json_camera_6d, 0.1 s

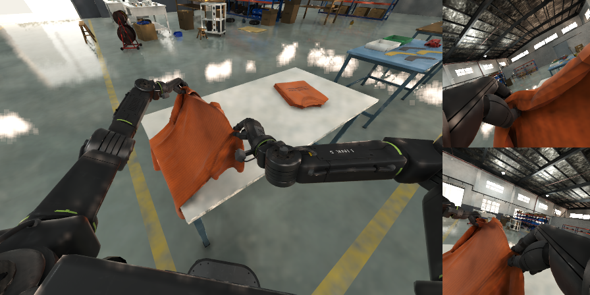R 47 -47 474, -48 7 87, 16 -97 16, 0, tips 13 37 105, 19 46 107, 4 45 106, -10 38 102, -23 40 92. L -163 -266 713, 56 24 80, -31 95 -7, 0, tips 11 -42 101, 17 -48 105, 2 -49 106, -10 -41 103, -23 -43 92. Base. Head 8 48. Camera 1418, 0 -67 -74
{"right": {"position": [0.047, -0.047, 0.474], "rotation": [-0.862, -0.217, -0.459, 0.158, -0.974, 0.163], "gripper": 0.000, "thumb": [0.013, 0.037, 0.105], "index": [0.019, 0.046, 0.107], "middle": [0.004, 0.045, 0.106], "ring": [-0.010, 0.038, 0.102], "little": [-0.023, 0.040, 0.092]}, "left": {"position": [-0.163, -0.266, 0.713], "rotation": [0.772, 0.211, -0.600, -0.310, 0.949, -0.066], "gripper": 0.000, "thumb": [0.011, -0.042, 0.101], "index": [0.017, -0.048, 0.105], "middle": [0.002, -0.049, 0.106], "ring": [-0.010, -0.041, 0.103], "little": [-0.023, -0.043, 0.092]}, "base": [0.000, 0.000, 0.000], "head": [0.140, 0.836]}

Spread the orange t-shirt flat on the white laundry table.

{"right": {"position": [0.047, -0.047, 0.473], "rotation": [-0.862, -0.215, -0.459, 0.158, -0.974, 0.161], "gripper": 0.000, "thumb": [0.018, 0.075, 0.079], "index": [0.015, 0.021, 0.094], "middle": [0.004, 0.031, 0.098], "ring": [-0.010, 0.039, 0.102], "little": [-0.023, 0.040, 0.092]}, "left": {"position": [-0.164, -0.266, 0.712], "rotation": [0.772, 0.211, -0.600, -0.309, 0.949, -0.065], "gripper": 0.000, "thumb": [0.018, -0.067, 0.084], "index": [0.017, -0.027, 0.095], "middle": [0.004, -0.037, 0.100], "ring": [-0.010, -0.042, 0.103], "little": [-0.023, -0.043, 0.092]}, "base": [0.000, 0.000, 0.000], "head": [0.139, 0.836]}
